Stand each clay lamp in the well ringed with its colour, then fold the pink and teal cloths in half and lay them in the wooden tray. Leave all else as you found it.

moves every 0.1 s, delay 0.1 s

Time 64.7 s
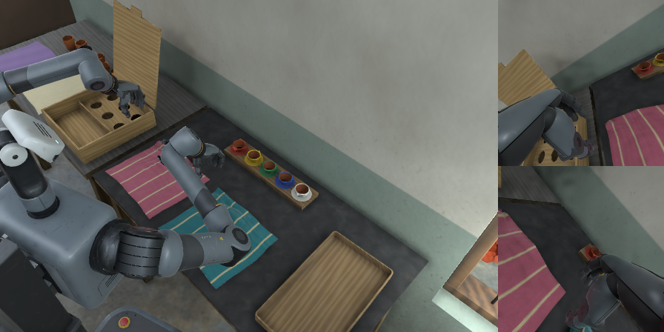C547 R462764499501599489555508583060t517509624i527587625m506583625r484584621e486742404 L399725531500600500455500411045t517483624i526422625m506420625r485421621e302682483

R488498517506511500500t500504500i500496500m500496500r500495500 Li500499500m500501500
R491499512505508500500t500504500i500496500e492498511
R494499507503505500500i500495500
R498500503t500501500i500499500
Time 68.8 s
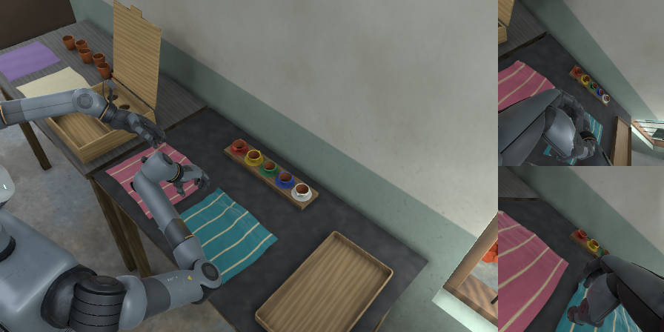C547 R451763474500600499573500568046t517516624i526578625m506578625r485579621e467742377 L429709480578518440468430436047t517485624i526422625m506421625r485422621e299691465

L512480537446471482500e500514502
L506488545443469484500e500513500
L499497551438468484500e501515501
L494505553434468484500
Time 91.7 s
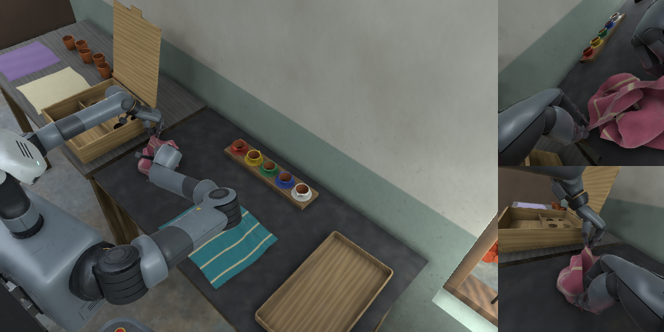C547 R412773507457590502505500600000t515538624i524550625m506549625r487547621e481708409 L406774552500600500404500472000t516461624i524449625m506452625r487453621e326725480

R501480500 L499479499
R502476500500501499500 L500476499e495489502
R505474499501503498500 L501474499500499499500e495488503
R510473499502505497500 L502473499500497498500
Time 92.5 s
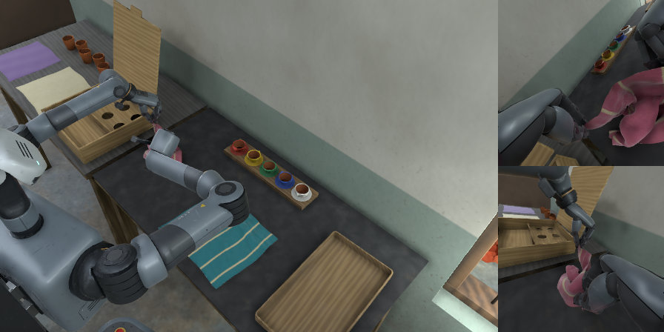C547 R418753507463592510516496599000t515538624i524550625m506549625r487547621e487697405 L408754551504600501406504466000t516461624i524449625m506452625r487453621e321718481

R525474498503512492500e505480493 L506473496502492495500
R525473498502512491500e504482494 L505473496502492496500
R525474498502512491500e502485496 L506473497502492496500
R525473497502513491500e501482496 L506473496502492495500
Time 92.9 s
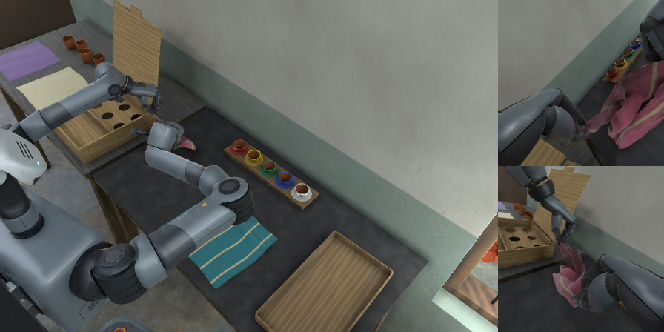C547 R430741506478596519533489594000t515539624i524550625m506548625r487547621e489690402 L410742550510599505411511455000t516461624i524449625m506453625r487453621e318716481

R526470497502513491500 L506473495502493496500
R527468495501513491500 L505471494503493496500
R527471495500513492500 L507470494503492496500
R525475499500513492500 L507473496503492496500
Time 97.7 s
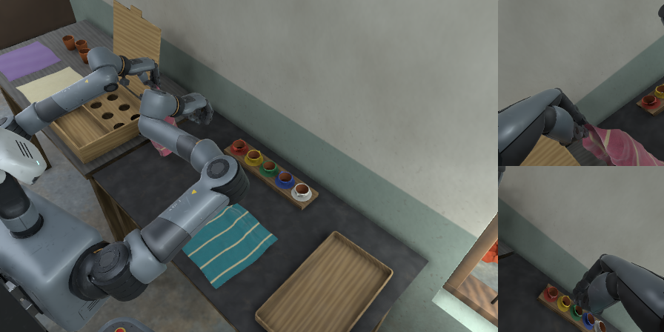C547 R459712504521596521569471567000t516538623i524549624m506550625r487551621e485672402 L418712547521596520431529434000t516460624i524449625m506454624r487453621e318711482

Ri500502500
Ri500502500
Ri500502500
Ri500502500
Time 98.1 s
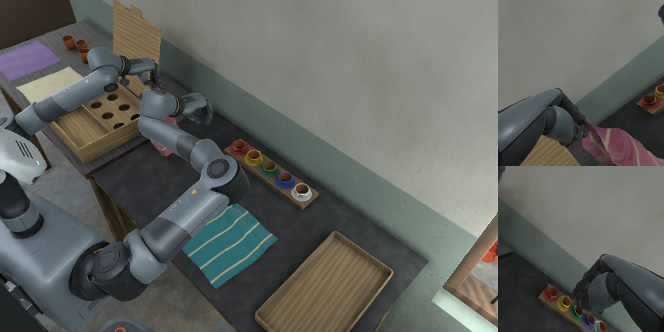C547 R459712504521596521569471567000t516538623i524549624m506550625r487551621e485672402 L418712547521596520431529434000t516460624i524449625m506454624r487453621e318711482

Ri500502500
Rt500503499i500502500
Ri500502500
Ri500502500
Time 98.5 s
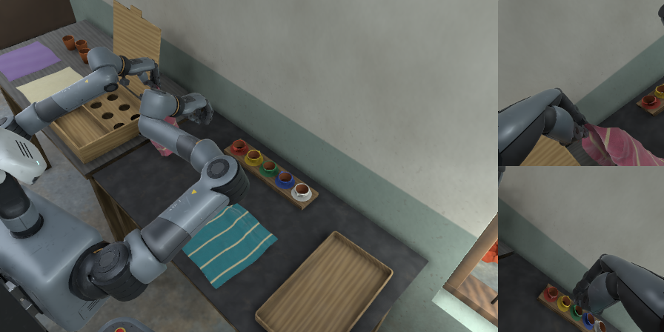C547 R459712504521596521569471567000t516538623i524549624m506550625r487551621e485672402 L418712547521596520431529434000t516460624i524449625m506454624r487453621e318711482

Ri500502500
Ri500502500
Ri500502500
Ri500502500
Ri500502500
Ri500502500
Ri500502500
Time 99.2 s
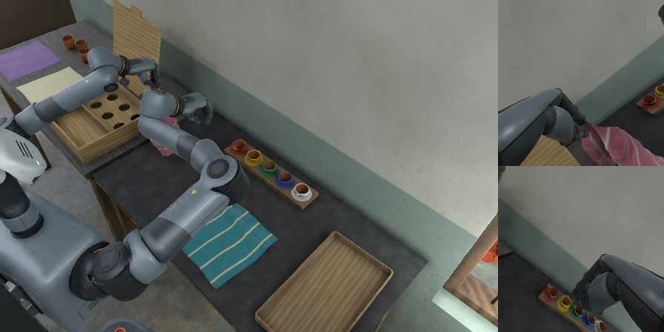C547 R459712504521596521569471567000t515538623i524549624m506550625r487551621e485672402 L418712547521596520431529434000t516460624i524449625m506454624r487453621e318711482

Ri500502500
Ri500502500
Ri500502500
Ri500502500
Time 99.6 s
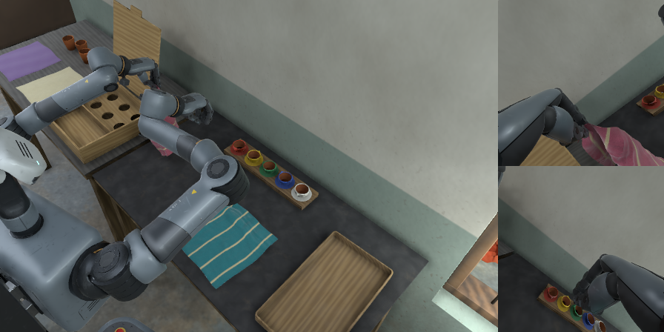C547 R459712504521596521569471567000t515538623i524549624m506550625r487551621e485672402 L418712547521596520431529434000t516460624i524449625m506454624r487453621e318711482

Ri500502500
Ri500502500
Ri500502500
Ri500502500
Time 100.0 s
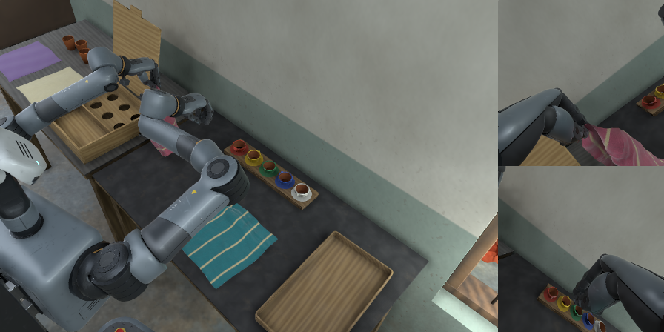C547 R459712504521596521569471567000t515538623i524549624m506550625r487551621e485672402 L418712547521596520431529434000t516460624i524449625m506454624r487453621e318711482

Ri500502500
Ri500502500
Ri500502500
Ri500502500
Ri500502500
Ri500502500
Ri500502500
Ri500502500
Ri500502500
Ri500502500
Ri500502500
Ri500502500
Rt501504499i500502500
Ri500502500
Ri500502500
Rt501503499i500502500m500500499
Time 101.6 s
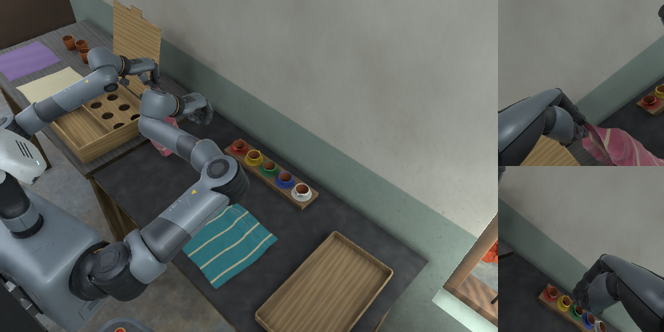C547 R459712504521596521569471567000t516539623i524549624m506550625r487551621e485672402 L418712547521596520431529434000t516460624i524449625m506454624r487453621e318711482

Ri500502500
Ri500502500
Ri500502500
Ri500502500
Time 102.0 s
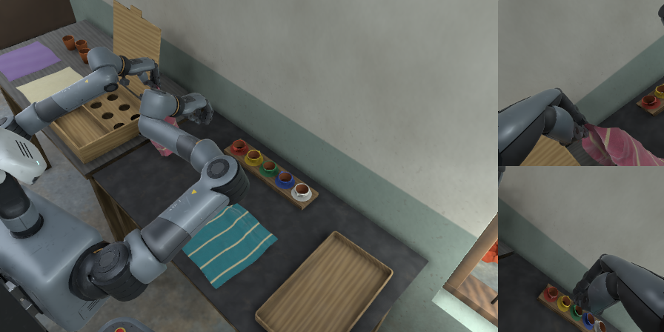C547 R459712504521596521569471567000t516538623i524549624m506550624r487551621e485672402 L418712547521596520431529434000t516460624i524449625m506454624r487453621e318711482

Ri500502500
Ri500502500
Ri500502500
R500501500t500502499i500504500m500501500r500502500
R499502500501498501500t500493500i501513502m500510501r499510501 L500499499500501500500
R498504500501496503500t500482500i502522502m500521501r498518501 L500498498500503500500
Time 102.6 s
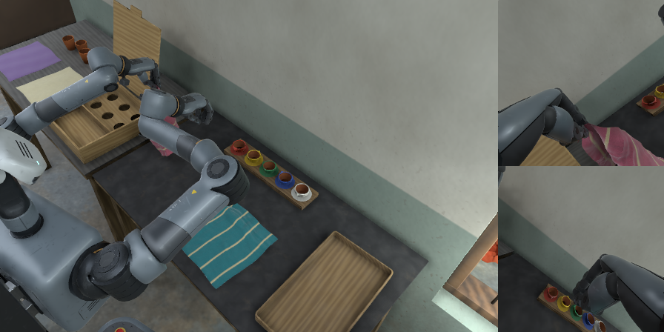C547 R459712505521596521569471567000t516538623i524549624m506550624r487551621e485672402 L418712547521596520431529434000t516460624i524449625m506454624r487453621e318711482

R498507501502494505500t500478500i503528501m500524500r498520500 L499496497500506500500
R497509502503492506500t500483500i502519499m500517500r499513499 L499495497500508500500
R496512502504489508500i501510498r499510499 L499495497500510500500
R495514502504488511500t501497500 L499494496500512500500
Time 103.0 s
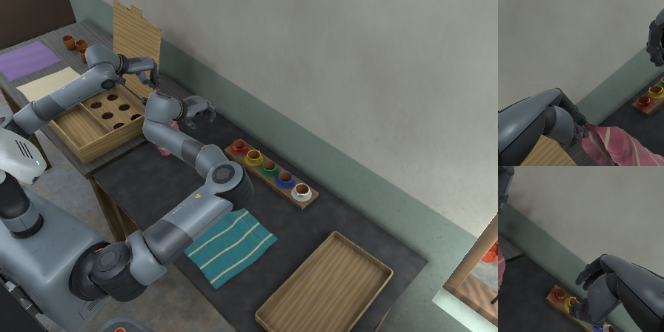C547 R458715505513596525564473572040t516518623i526575626m506574624r485572621e488675399 L417711546523596518426529440000t516460624i524449625m506453624r487453621e317710482

R495517503503487512500t501500500 L499493495500514500500
R494517503503486512500r500501500 L499493495500514500500
R495516503504487512500i500499500e510513487 L498493496500513500500t504476490
R495516504503487512500 L498493496500513500500
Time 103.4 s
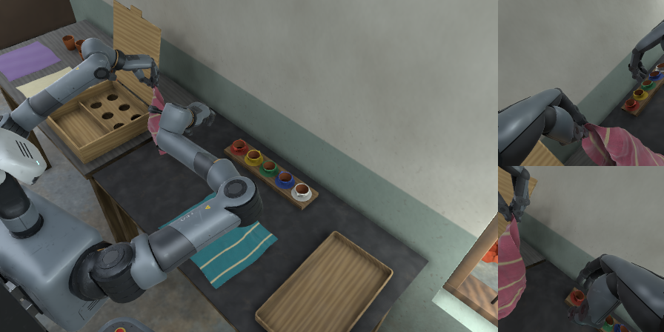C547 R455722507491595530553479582045t516516623i526578625m506577625r485577621e494682393 L417708544526596514415529455000t516460624i524449625m506453624r487453621e317708482

R494517504502487513500 L498494495500514500500
R495517504502487513500 L499493495500514500500
R495517504501487513500 L499493496500514500500
R495516504500488512500 L499493496500513500500
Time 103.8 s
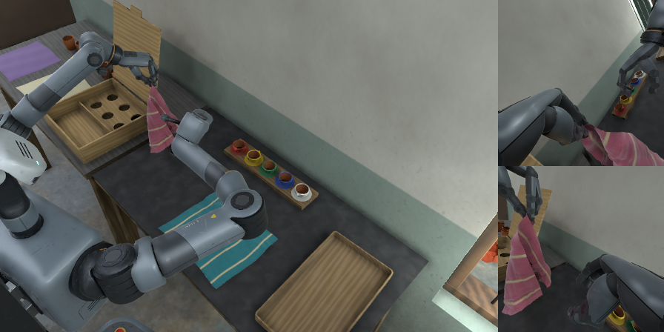C547 R452729509468590529538484591044t517516623i526577625m506577625r485577621e497688389 L416705542528596508408529474000t516460624i524449625m506453625r487453621e319707483

R494516504500488512500 L499494496500513500500
R495517505500488513500 L498493496500513500500
R496517506499489513500 L498493496500514500500
R495517506499489512500 L499493495500514500500
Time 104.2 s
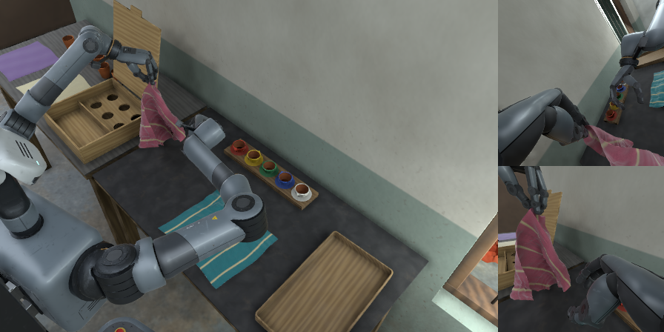C547 R449736511446582521523490597044t517516623i526577625m506577625r485577621e496691391 L416702540530595502405530493000t515460624i524450625m506453625r487453621e323705484

R494516506498489511500 L499494495500513500500
R493517505497489511500 L499494496500513500500
R493516504497489511500 L499493496500513501500
R494515504498490511500 L499494496500512501500
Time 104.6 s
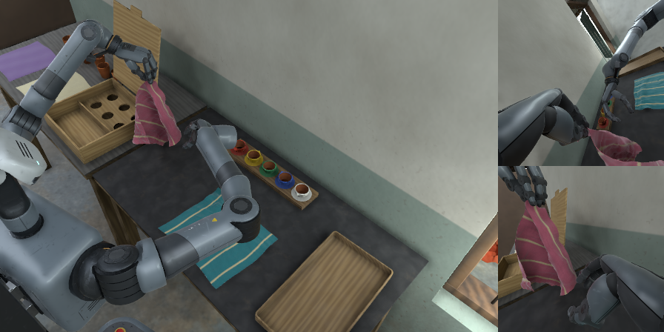C547 R446744513430571508507496600044t517516623i526577625m506577625r485577621e493702396 L415699538530595497406530513000t515460624i524450625m506452625r487453621e329702486

R495512504498492509500 L499495497500510500500
R496509503498494506500 L499496497499507500500
R497506502498495504500 L499496498500505500500
R498504500499497503500 L499498499500503500500
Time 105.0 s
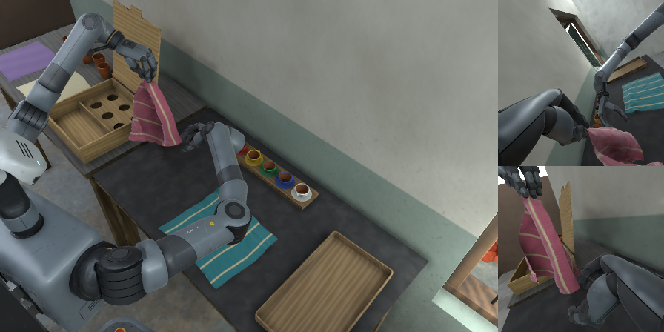C547 R443749514420560496495499600044t517516623i526577625m506577625r485577621e486712403 L415697536529595492409530528000t515460624i524451625m506452625r487453621e335699486

hold
hold
hold
hold
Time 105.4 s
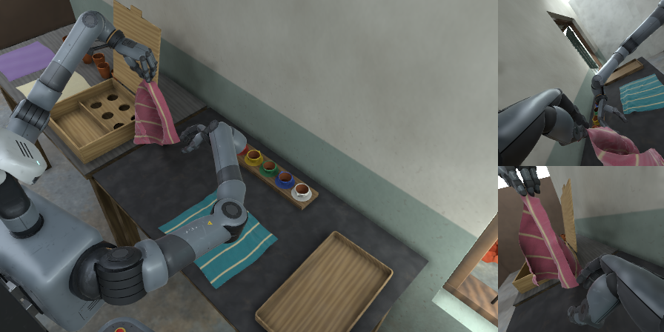C547 R443750514419558494492500600044t517516623i526577625m506577625r485577621e484714404 L415697536528595491409530530000t515460624i524451625m506452625r487453621e336698487

hold
hold
hold
hold
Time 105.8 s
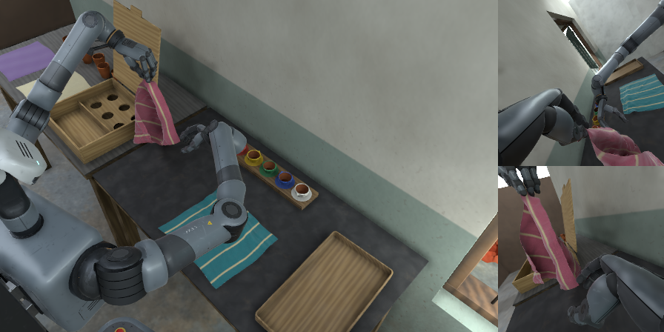C547 R443750514419558494492500600044t517516623i526577625m506577625r485577621e484714404 L415697536528595491409530530000t515460624i524451625m506452625r487453621e336698487

hold
hold
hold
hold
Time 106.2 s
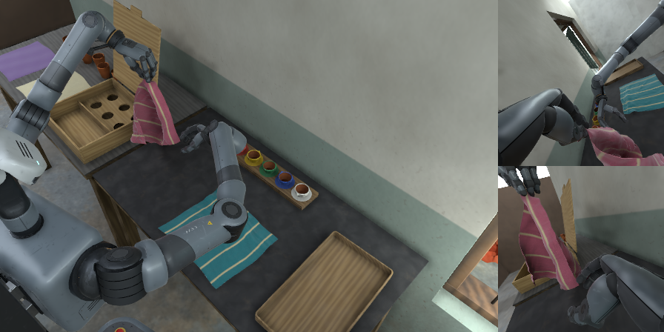C547 R443750514419558494492500600044t517516623i526577625m506577625r485577621e484714404 L415697536528595491409530530000t515460624i524451625m506452625r487453621e336698487

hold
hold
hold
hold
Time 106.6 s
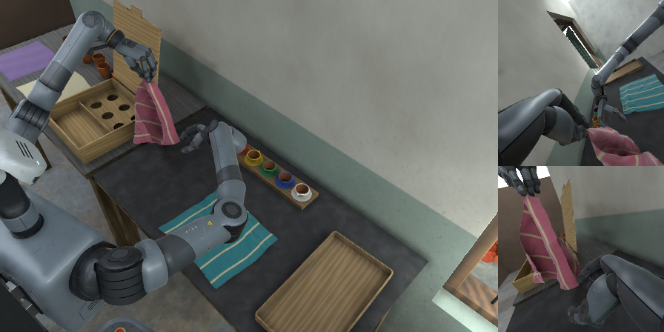C547 R443750514419558494492500600044t517516623i526577625m506577625r485577621e484714404 L415697536528595491409530530000t515460624i524451625m506452625r487453621e336698487

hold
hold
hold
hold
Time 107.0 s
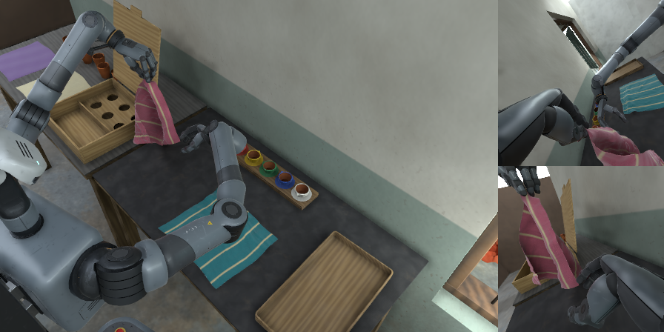C547 R443750514419558494492500600044t517516623i526577625m506577625r485577621e484714404 L415697536528595491409530530000t515460624i524451625m506452625r487453621e336698487

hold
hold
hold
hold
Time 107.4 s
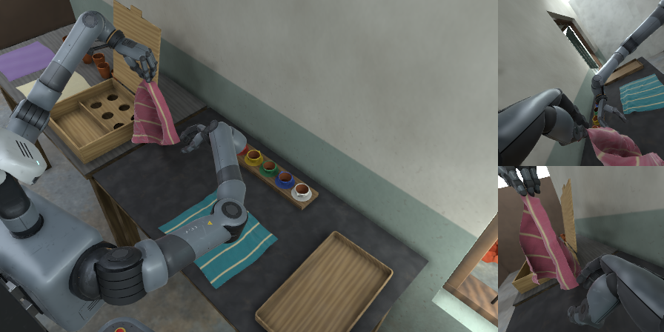C547 R443750514419558494492500600044t517516623i526577625m506577625r485577621e484714404 L415697536528595491409530530000t515460624i524451625m506452625r487453621e336698487

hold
R499498497500502499500e506495496
R497497494500505499500i500499500r500499500e513491488
R495495488500509499500t500501501m500499500 Le497496500
R493493483500512499500t500503501i500498500m500498500r500498500
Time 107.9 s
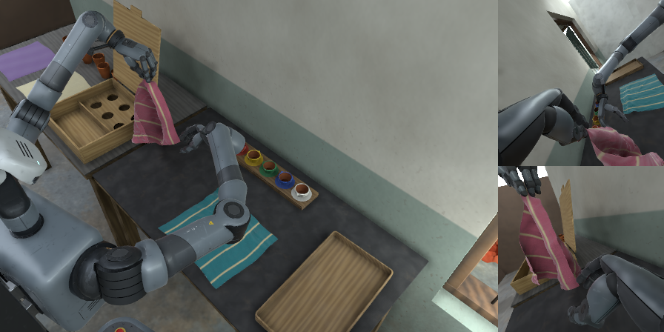C547 R442749513419559497496500600044t517516623i526576625m506577625r485577621e487712402 L415697536528595491409530530000t515460624i524451625m506452625r487453621e336698487

R490493484500513499500t501505500i500496500r501493500
R489494487500513499500t500502500i500499500r500499500
R488495489499512500500t500501500i500499500r500499500e508464491
R485498491498508501500m500499500r500502500
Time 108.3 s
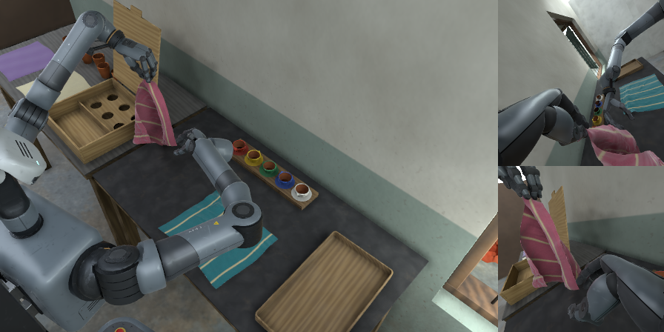C547 R438747508422561512515500599038t517520624i526573625m506575625r485572621e495699393 L415697536528595491409530530000t515460624i524451625m506452625r487453621e335697487

R485497495499507501500e504529489 Le500501500
R488495499500508500500e505556484
R494498500501510499500e500541490
R487495501501510499500e495533497
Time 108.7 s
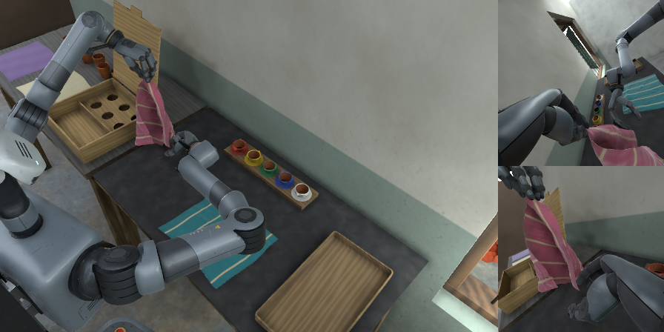C547 R433745506424561521528501596038t517519624i526574625m506574625r485574621e497705389 L415697536528595491409530530000t515460624i524451625m506452625r487453621e335698487

R476497505500513499500
R470496508500516499500
R472496508500516499500
R477496506500513500500
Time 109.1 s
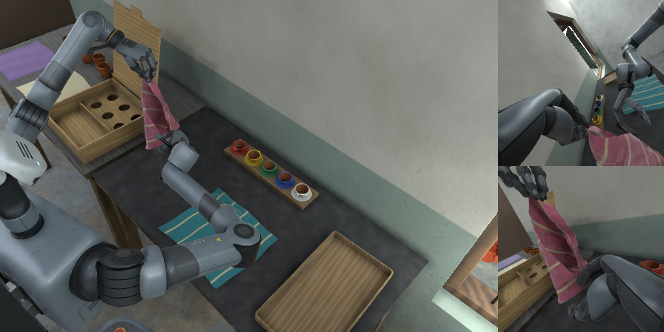C547 R424744508430562536546500589038t517519624i526573625m506574625r485574621e492721390 L415697536528595491409530530000t515460624i524451625m506452625r487453621e335698487

R484497504500509500500
R490499502500505500500
hold
hold
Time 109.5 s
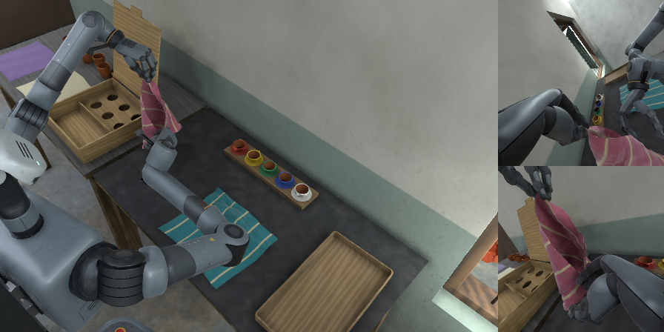C547 R417742510436563545558500581038t517519624i526573625m506574625r485574621e485728395 L415697536528595491409530530000t515460624i524451625m506452625r487453621e335698487

hold
hold
hold
hold
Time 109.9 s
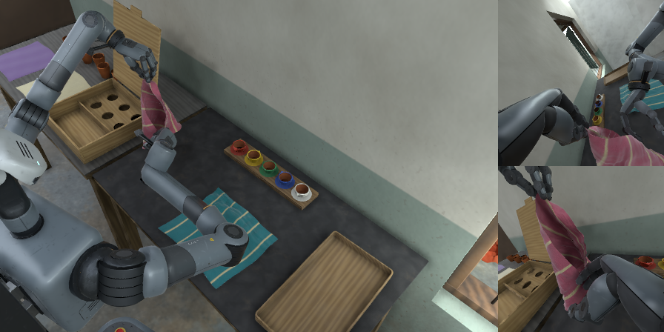C547 R417743510436562545558500581038t517519624i526573625m506574625r485574621e485728396 L415697536528595491409530530000t515460624i524451625m506452625r487453621e335698487

hold
hold
hold
hold
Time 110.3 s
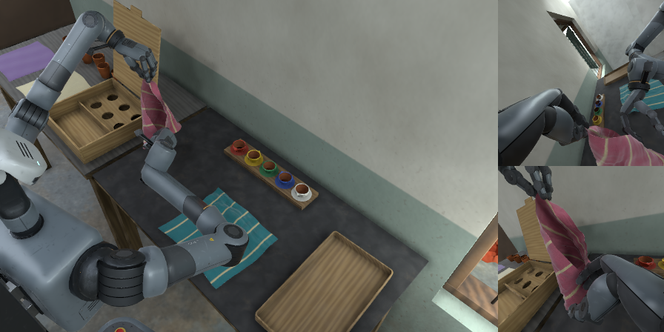C547 R417743510436562545558500581038t517519624i526573625m506574625r485574621e485728395 L415697536528595491409530530000t515460624i524451625m506452625r487453621e335698487

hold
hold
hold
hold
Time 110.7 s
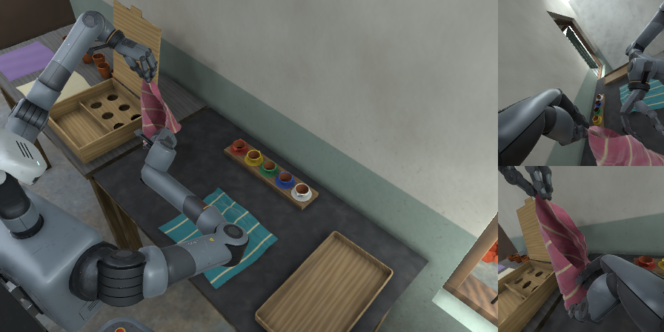C547 R417743510436562545558500581038t517519624i526573625m506574625r485574621e485728395 L415697536528595491409530530000t515460624i524451625m506452625r487453621e335698487

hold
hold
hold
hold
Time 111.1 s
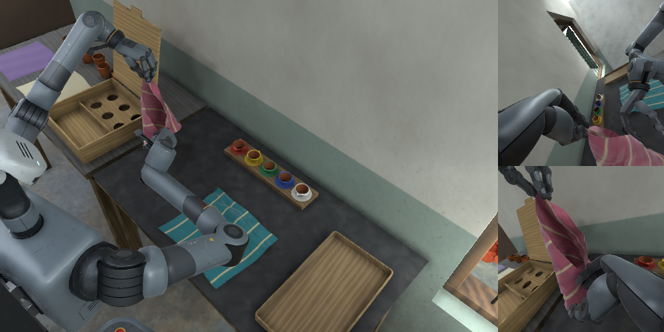C547 R417743510436562545558500581038t517519624i526573625m506574625r485574621e485728395 L415697536528595491409530530000t515460624i524451625m506452625r487453621e335698487

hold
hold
R503499498500498500500
R508499496500496500500
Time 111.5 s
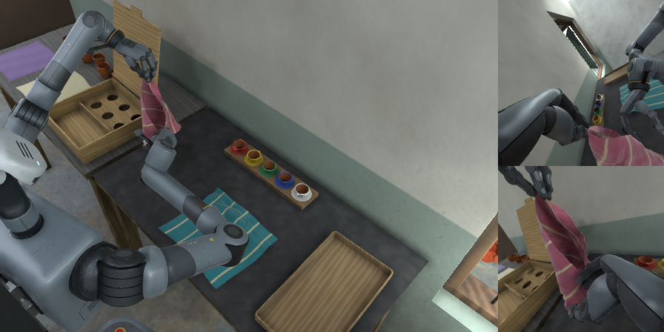C547 R417743510436562545558500581038t517519624i526573625m506574625r485574621e485728395 L415697536528595491409530530000t515460624i524451625m506452625r487453621e335698487

R515500493500492500500e515486488
R520501490500489500500t500499500i500501500m500501500e520479484
R525501490500485500500
R527501493500483500500
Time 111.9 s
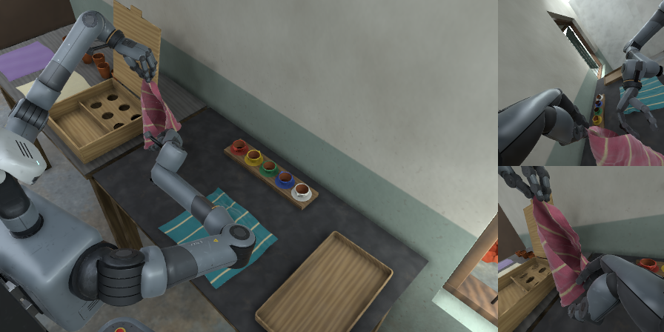C547 R422743507432563538549500587038t517519624i526574625m506574625r485574621e491722391 L415697536528595491409530530000t515460624i524451625m506452625r487453621e335698487

R524499498500485500500
R519499503500488500500
R518499505500489500500e501465509
R517499507500489499500e497478511
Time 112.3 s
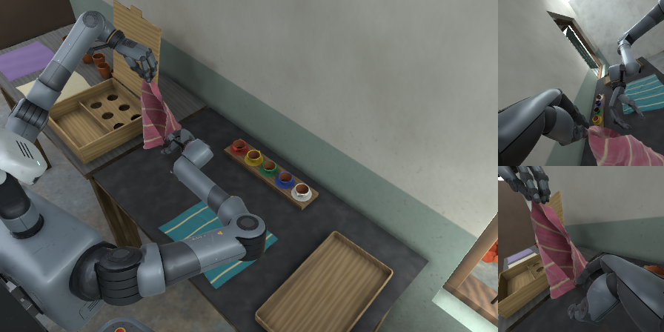C547 R432743505425563522528500596039t517519624i526574625m506575625r485574621e497706388 L415697536528595491409530530000t515460624i524451625m506452625r487453621e335698487

R515499508500488499500
R509499506500489500500
R505500503499492500500
R503500501500496500500
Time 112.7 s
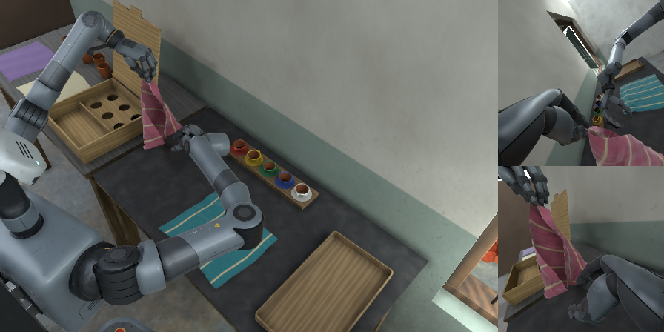C547 R438742508423563509511500599040t517519624i526574625m506575625r485574621e495703393 L415697536528595491409530530000t515460624i524451625m506452625r487453621e335698487

hold
hold
hold
hold
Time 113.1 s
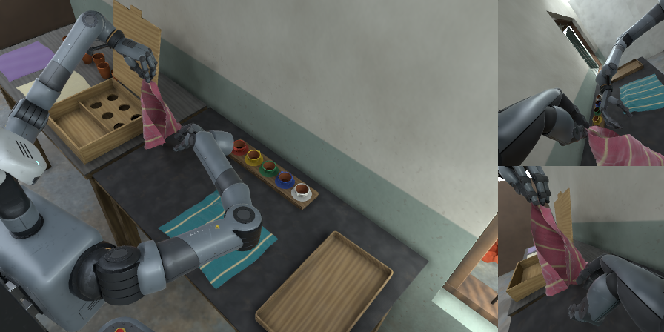C547 R439742508422563506508500600040t517519624i526574625m506575625r485574621e494705393 L415697536528595491409530530000t515460624i524451625m506452625r487453621e335698487

hold
hold
hold
hold
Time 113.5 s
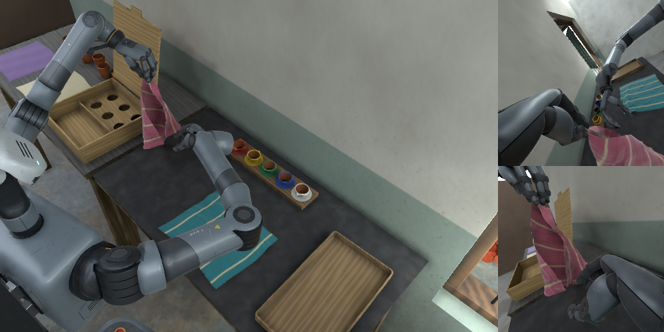C547 R439743508422563506508500600040t517519624i526574625m506575625r485574621e494705393 L415697536528595491409530530000t515460624i524451625m506452625r487453621e335698487

hold
hold
hold
hold
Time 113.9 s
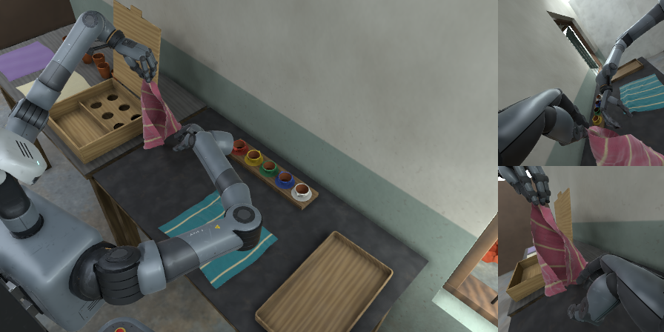C547 R439743508422563506508500600040t517519624i526574625m506575625r485574621e494705393 L415697536528595491409530530000t515460624i524451625m506452625r487453621e335698487

hold
hold
hold
R498500503500499500500
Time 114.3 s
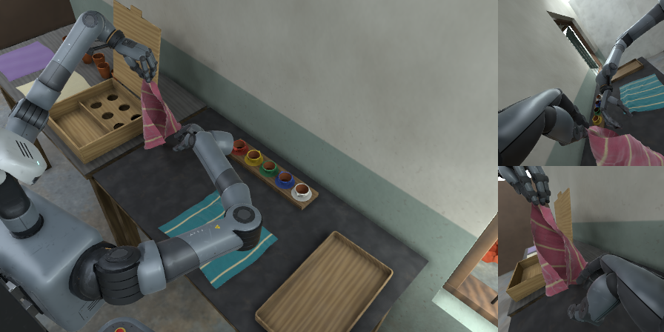C547 R439743508422563506508500600040t517519624i526574625m506575625r485574621e494705393 L415697536528595491409530530000t515460624i524451625m506452625r487453621e335698487

R496501506500498500500t500501500i500499500m500499500r500499500
R493502511500496500500
R491503516500494500500t500503500i500498500m500497500r500498500
R489504518500494500500t500505499i500497499m500499500
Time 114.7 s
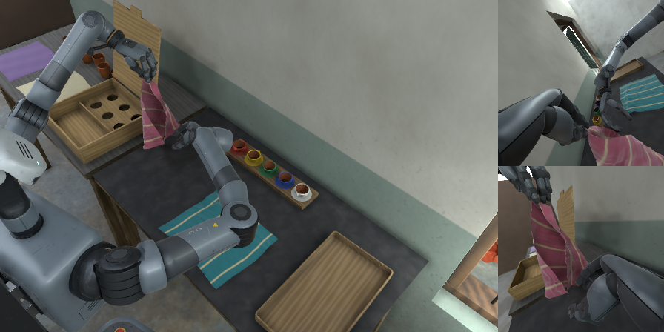C547 R436743512422563502503500600038t517519624i526574625m506574625r485574621e492707397 L415697536528595491409530530000t515460624i524451625m506452625r487453621e335698487

R488504517500494500500t500503500i500497500m500498500r500498500
R488503514500495500500t500504500i500497500
R488503509500496500500t501508498i500495499m500497499 L500499499
R488502503t500499500i500500499m500499500e493498508
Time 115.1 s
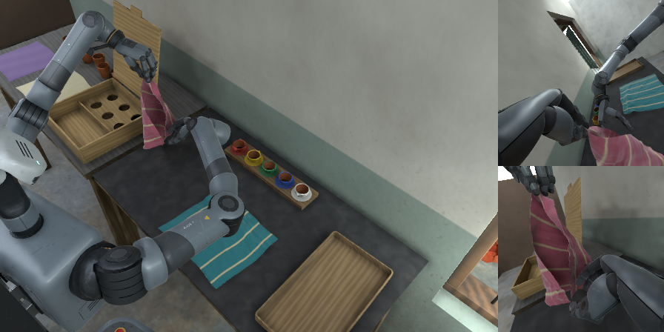C547 R431745519422562495494500600030t517524624i526570625m506572625r485571621e483711407 L415697536528595491409530530000t515460624i524451625m506452625r487453621e335698487

R488501499500499499500t500497500i500502500
R488500496
R487500495
R488501495
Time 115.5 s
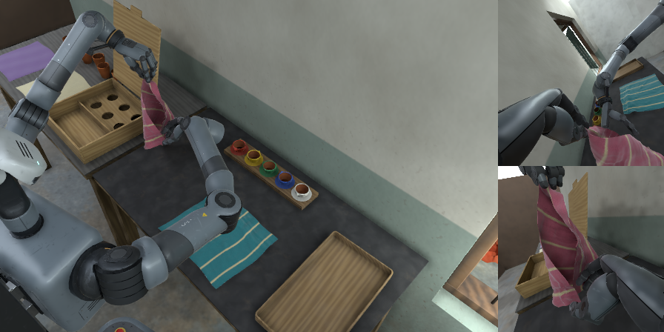C547 R426746518422563494492500600031t517523623i526571624m506571624r485571621e481710409 L415697536528595491409530530000t515460624i524451625m506452625r487453621e335698487

R489501496
R492500497
R495500498
hold
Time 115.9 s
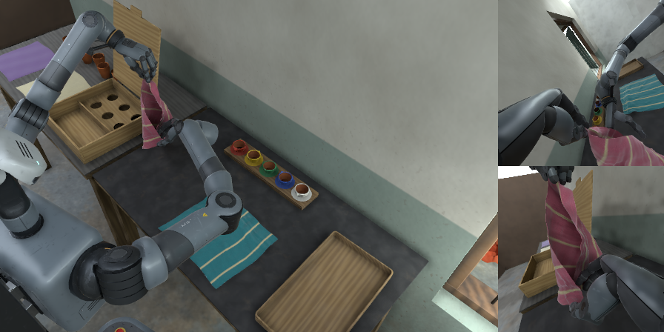C547 R422746517422563494493500600032t517523623i526571624m506571624r485571621e482710408 L415697536528595491409530530000t515460624i524451625m506452625r487453621e335698487

hold
hold
hold
hold
